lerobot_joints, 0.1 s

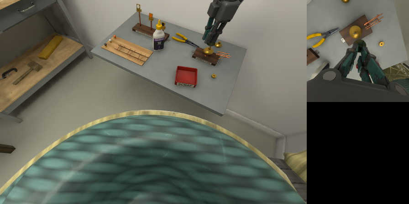R joints 143 41 42 117 -59 -68 -54, 639 -201 147, 1 1 -100, -96 -29 -1, 12. Torso joints 406. Base. Camera 114 5 504, 46 4 -89, 8 -100 0
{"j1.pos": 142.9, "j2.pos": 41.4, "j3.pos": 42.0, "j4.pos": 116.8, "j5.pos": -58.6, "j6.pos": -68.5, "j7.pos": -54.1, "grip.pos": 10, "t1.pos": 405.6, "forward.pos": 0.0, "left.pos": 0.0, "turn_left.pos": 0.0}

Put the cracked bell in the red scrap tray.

{"j1.pos": 143.6, "j2.pos": 40.2, "j3.pos": 42.0, "j4.pos": 122.2, "j5.pos": -58.9, "j6.pos": -65.6, "j7.pos": -45.5, "grip.pos": 0, "t1.pos": 406.1, "forward.pos": 0.0, "left.pos": 0.0, "turn_left.pos": 0.0}
